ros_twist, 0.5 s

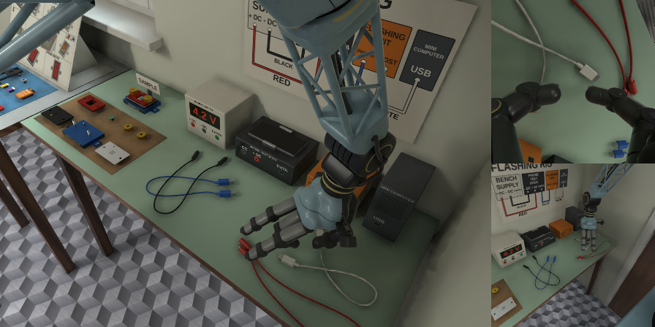R 636 -264 47, -16 9 -98, -80 57 18, 29, tips 0 -27 158, 30 125 157, 0 25 160, -30 124 157. Camera 248 -457 676, 52 50 -69, 71 -70 3

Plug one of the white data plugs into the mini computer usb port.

twist: {linear: {x: -0.051, y: 0.006, z: -0.027}, angular: {x: 0.05, y: -0.01, z: 0.50}}
gripper: {position: 0.030}
thumb: {thumb_x: 0.000, thumb_y: 0.000, thumb_z: 0.000}
index: {index_x: 0.000, index_y: 0.000, index_z: 0.000}
middle: {middle_x: 0.000, middle_y: 0.000, middle_z: 0.000}
ring: {ring_x: 0.000, ring_y: 0.000, ring_z: 0.000}
